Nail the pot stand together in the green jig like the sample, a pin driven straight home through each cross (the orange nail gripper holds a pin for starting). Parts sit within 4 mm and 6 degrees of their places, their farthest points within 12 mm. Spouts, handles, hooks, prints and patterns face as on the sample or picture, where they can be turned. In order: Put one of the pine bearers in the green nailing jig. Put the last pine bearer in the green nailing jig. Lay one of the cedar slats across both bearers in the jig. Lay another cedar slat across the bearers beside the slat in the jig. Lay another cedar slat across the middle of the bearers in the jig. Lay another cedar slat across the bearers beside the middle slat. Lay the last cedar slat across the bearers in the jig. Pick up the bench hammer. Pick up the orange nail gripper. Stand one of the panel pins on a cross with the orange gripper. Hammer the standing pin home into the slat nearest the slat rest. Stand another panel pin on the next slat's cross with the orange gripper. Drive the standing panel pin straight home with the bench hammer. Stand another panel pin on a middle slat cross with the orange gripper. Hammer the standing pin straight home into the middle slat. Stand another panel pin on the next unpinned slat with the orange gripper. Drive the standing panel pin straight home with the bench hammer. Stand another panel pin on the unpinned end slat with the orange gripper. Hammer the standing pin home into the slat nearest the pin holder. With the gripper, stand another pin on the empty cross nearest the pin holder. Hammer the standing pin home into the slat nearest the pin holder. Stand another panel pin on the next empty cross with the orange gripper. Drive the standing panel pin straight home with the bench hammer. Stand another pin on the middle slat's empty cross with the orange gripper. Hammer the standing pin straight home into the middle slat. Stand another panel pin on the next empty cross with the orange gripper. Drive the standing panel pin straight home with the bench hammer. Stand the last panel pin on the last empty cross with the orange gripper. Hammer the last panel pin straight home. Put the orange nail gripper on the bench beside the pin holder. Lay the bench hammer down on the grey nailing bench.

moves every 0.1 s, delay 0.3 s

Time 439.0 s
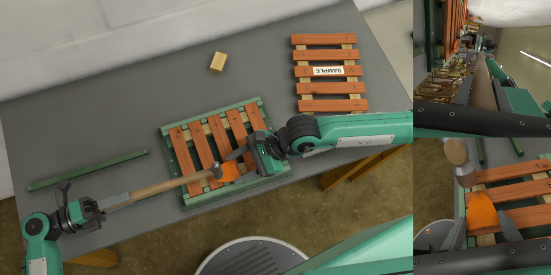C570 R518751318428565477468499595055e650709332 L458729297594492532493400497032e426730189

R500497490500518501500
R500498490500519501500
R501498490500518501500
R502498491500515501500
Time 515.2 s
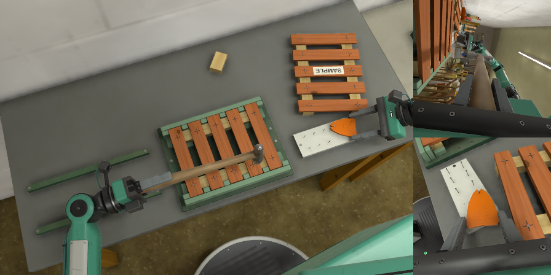C570 R603758352429570502502499600055e690650309 L482726308594490532491400497032e436739198

R494472496500499500500 Le504502501
R479479489500496500500 Le504502501
R466488485500493500500 Le504503502
R457495482500491500500
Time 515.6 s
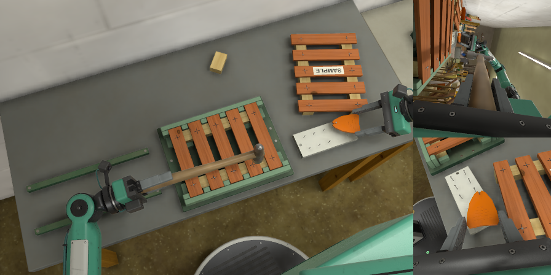C570 R603749352429571502502499600055e691645307 L482726309594490532491400497032e437739198

R453499479500490500500
R452499478500490500500
R453499478500490500500
R454499479500491500500
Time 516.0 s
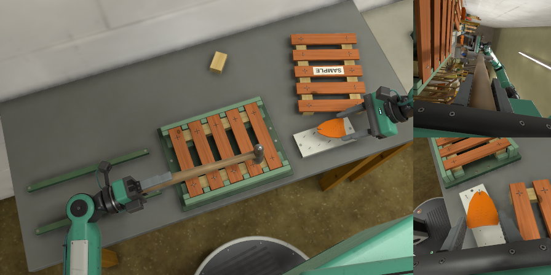C570 R588745346430571494491499600055e690648309 L482726309594490532491400497032e437739198

R454499480500491500500
R456499480500491500500e479540521
R462499483500492500500e479533520
R472499487500494500500
